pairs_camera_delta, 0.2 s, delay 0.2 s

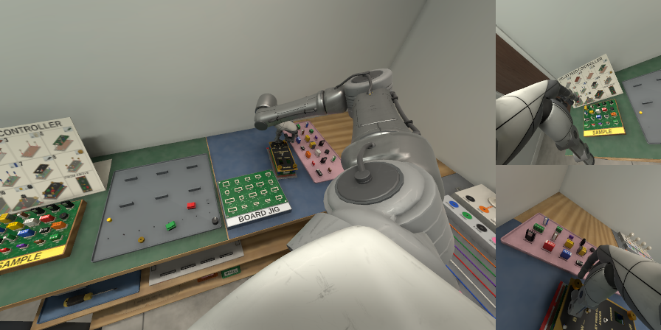R 179 -112 881, 0 66 75, 100 -4 4, 14, tips 16 29 122, 18 72 124, 7 46 77, -10 43 68. L -599 68 240, 0 66 75, 63 58 -51, 104, tips 9 10 133, 25 -112 135, 6 -113 135, -11 -113 131. Base. Head -39 48. Camera 643, 0 -66 -75

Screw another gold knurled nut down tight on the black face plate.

R: position x=+1 y=+0 z=+0 rotation rx=+0.2 ry=-30.6 rz=-34.2 grip=+1 thumb thumb_x=+0 thumb_y=+0 thumb_z=+0 index index_x=+0 index_y=+0 index_z=-1 middle middle_x=+0 middle_y=+0 middle_z=+2 ring ring_x=+0 ring_y=+0 ring_z=+3 | L: position x=+0 y=+0 z=+0 | base forward=+0 left=+0 turn_left=+0.0 | head pan=+0.1 tilt=+0.0
